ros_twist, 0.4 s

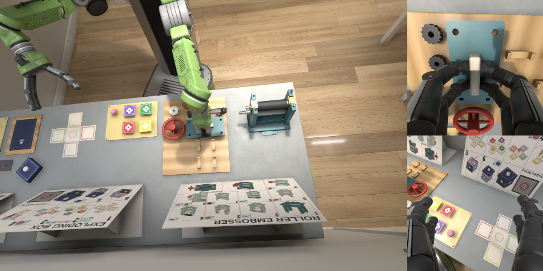R 567 -45 266, 55 56 -62, 74 -67 5, 126, tips 18 -74 147, 18 74 147, -18 74 147, -18 -74 147. L 455 430 43, 0 0 -100, 94 34 0, 9, tips 19 12 146, 18 -13 146, -18 -12 146, -18 12 146. Base. Camera 762 632 918, -29 -21 -94, -31 94 -12

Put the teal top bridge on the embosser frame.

right_twist: {linear: {x: 0.000, y: 0.000, z: 0.000}, angular: {x: 0.00, y: 0.00, z: 0.00}}
right_gripper: {position: 0.126}
right_thumb: {thumb_x: 0.000, thumb_y: 0.000, thumb_z: 0.000}
right_index: {index_x: 0.000, index_y: 0.000, index_z: 0.000}
right_middle: {middle_x: 0.000, middle_y: 0.000, middle_z: 0.000}
right_ring: {ring_x: 0.000, ring_y: 0.000, ring_z: 0.000}
left_twist: {linear: {x: -0.004, y: 0.014, z: 0.013}, angular: {x: 0.00, y: 0.00, z: 0.00}}
left_gripper: {position: 0.000}
left_thumb: {thumb_x: 0.000, thumb_y: 0.000, thumb_z: 0.000}
left_index: {index_x: 0.000, index_y: 0.000, index_z: 0.000}
left_middle: {middle_x: 0.000, middle_y: 0.000, middle_z: 0.000}
left_ring: {ring_x: 0.000, ring_y: 0.000, ring_z: 0.000}
cmd_vel: {linear: {x: 0.000, y: 0.000}, angular: {z: 0.000}}
